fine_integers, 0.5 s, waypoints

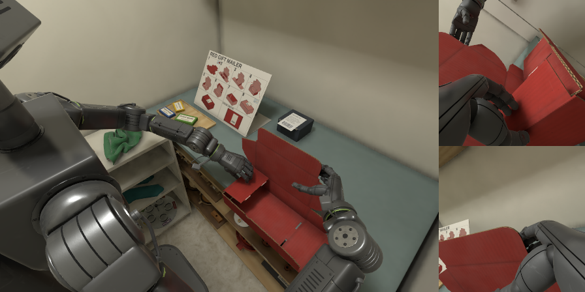R 506 -302 1026, 13 90 -41, 99 -8 14, 66, tips 13 0 104, 18 78 105, 4 79 105, -11 79 102, -23 80 90. L 474 -108 866, 30 -24 -92, -20 93 -31, 31, tips 12 -17 105, 18 -61 106, 4 -61 106, -10 -62 102, -23 -63 92. Base. Camera 124 -425 1488, 45 55 -70, 74 -67 -6
50632,-30237,102638,-15480,-15667,-11458,6609,1296,-10,10434,1770,7848,10496,379,7869,10531,-1076,7882,10208,-2308,7964,8994,47411,-10753,86616,-3626,28134,-4143,3096,1235,-1736,10480,1815,-6093,10557,365,-6091,10554,-1048,-6169,10206,-2310,-6343,9179,0,0,0

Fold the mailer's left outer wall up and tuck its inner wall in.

50685,-30316,102612,-15480,-15668,-11459,6657,1284,16,10509,1769,7834,10497,375,7871,10527,-1061,7909,10264,-2308,7929,9062,48487,-11058,83616,-1149,26272,-942,2906,1304,-1752,10471,1840,-5816,10523,357,-6101,10497,-1049,-6155,10203,-2313,-6282,9160,1,-2,1
